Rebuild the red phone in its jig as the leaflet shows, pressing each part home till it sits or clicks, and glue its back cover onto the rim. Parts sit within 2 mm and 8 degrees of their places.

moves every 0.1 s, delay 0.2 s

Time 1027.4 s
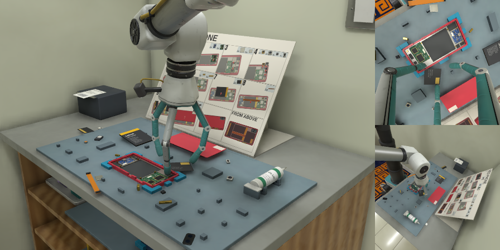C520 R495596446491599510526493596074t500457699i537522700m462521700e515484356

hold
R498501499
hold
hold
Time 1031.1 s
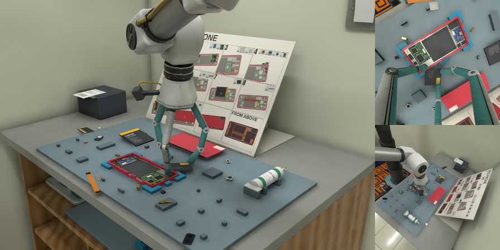C520 R495596446493599512527490596047t500464698i513507694m467522699e515485355

R497503500504499497500t500506500i509505502m508492498
Rt500504500i507504501m506494498
R498504500503500498500t500503500i505503501m506495499
Ri504503501m505497499
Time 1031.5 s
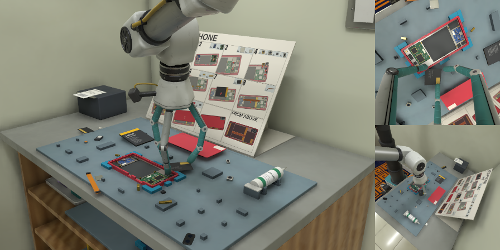C520 R494596446497599515526486596055t500463699i523513698m466520700e515486353

Rt500500501i507504501m497503501
hold
hold
Rt500501501
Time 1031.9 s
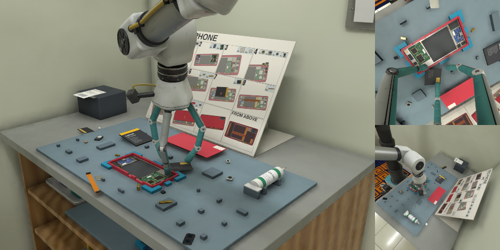C520 R494596446498599516525485596058t500463699i530517699m470517699e514486352

hold
hold
Rt500502501
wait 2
R499504500501500500500t500495501i506503500m494503500
R499502500500500501500t500490501i508505500m491505500
R499501500t500488501m493504500
R499500499t500489501
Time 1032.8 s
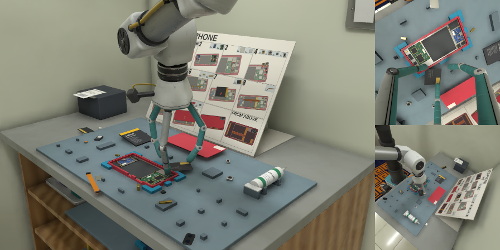C520 R494596446498599516525485596066t500462699i535520699m466520699e514486352

Rt500491501
Rt500492500
Rt500493500
R498502498
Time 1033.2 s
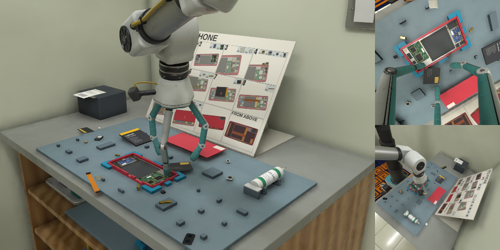C520 R494595447497599516525485596078t500454700i539523699m461523699e515485352

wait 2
R499502498499502501500
R500501498498503501500
R501501499497504502500
R501501499497504502500
R501501500497505502500t500495499
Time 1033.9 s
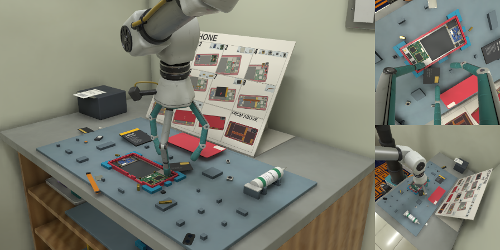C520 R495595447496599516527486595079t500453700i539523699m461523699e515485353

R501500499497505501500t500497499
R501500500497505501500
R502500500497504501500t500499500
R501501502497503502500t500503500
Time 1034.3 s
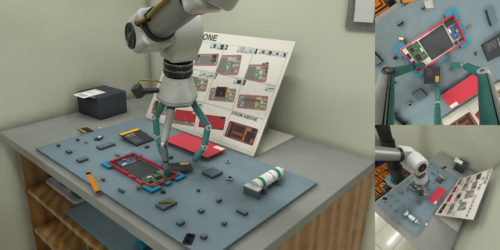C520 R495595447495599513532490594081t500450699i539523699m461523699e515485354

R501501502497501503500t500504500
R501502502497501503500t500504500
R501502502497500503500
R500503501498500503500
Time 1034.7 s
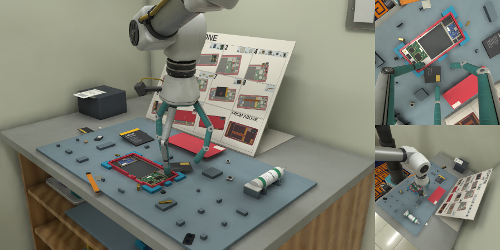C520 R496596447493599510536494593080t500452699i539523699m461523699e515485356

R500503501498500502500
hold
hold
R499501500
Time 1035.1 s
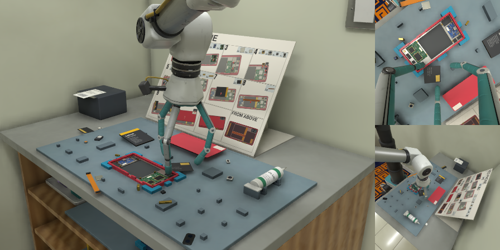C520 R497596447489599507536498593079t500453699i539523699m461523699e515485358

Rt500502500
Rt500502500
Rt500502501
hold
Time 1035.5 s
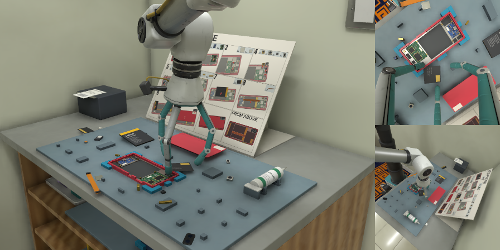C520 R497596447489599506536498593079t500453699i539523699m461523699e515485359

hold
Rt500503500
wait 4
Rt500503499m499500500
hold
hold
hold
R498501499
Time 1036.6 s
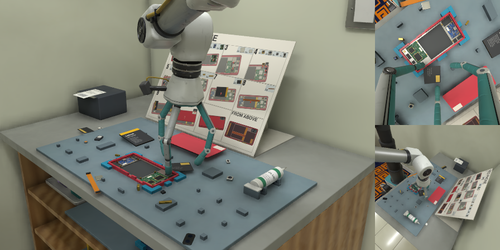C520 R497596447489599506536498593079t500454699i539523699m460523699e515485359

R498501498
R497501498501500499500
hold
R498502499501500498500
R499501500
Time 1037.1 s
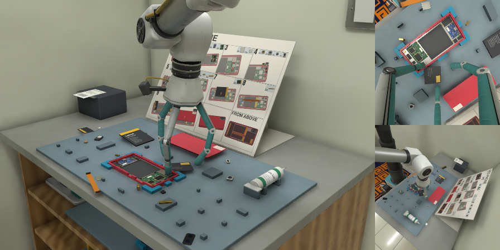C520 R496596447490599506536498593078t500455699i539523699m460523699e515485359

R500501501499500501500m500499501
R501500501498500503500
R501499502497500504500t500501501
R500500501497499504500
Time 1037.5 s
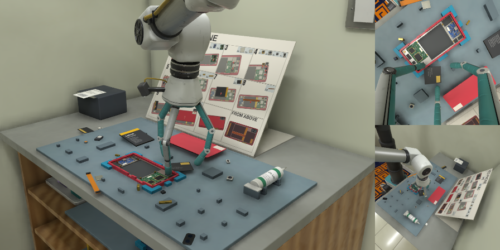C520 R497597447490599506536498593078t500455699i539523699m460523699e515486358

Rt500501500
R499501500m499501500
hold
Rm499502500
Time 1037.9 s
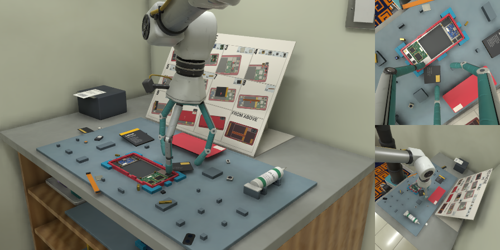C520 R497596447486599504536502593078t500455700i539523699m461522700e515485360

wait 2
R498501499501500499500
R498502499502500498500m499503501
R498502499502500497500
R499503500502500498500t500500499m499503500
